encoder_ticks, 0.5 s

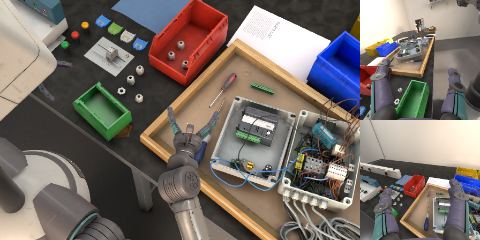R joints 157 84 59 136 74 41 -47, 337 -190 444, 88 44 -18, 45 -89 2, 83, tips 0 -50 96, 8 49 97, -8 49 97. L joints 134 93 36 116 -12 -51 -18, 288 193 273, 24 -96 -17, -95 -19 -26, 83, tips 0 50 96, 8 -49 97, -8 -49 97. Torso joints 368. Camera -65 -439 1334, 37 26 -89, 59 -81 1
3831,3001,2718,3593,2892,2516,1511,83,0,-50,96,8,49,97,-8,49,97,3568,3102,2460,3367,1910,1471,1842,83,0,50,96,8,-49,97,-8,-49,97,368

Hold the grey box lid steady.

3840,2995,2716,3589,2900,2519,1512,83,0,-50,96,8,49,97,-8,49,97,3590,3105,2450,3368,1902,1469,1857,83,0,50,96,8,-49,97,-8,-49,97,319
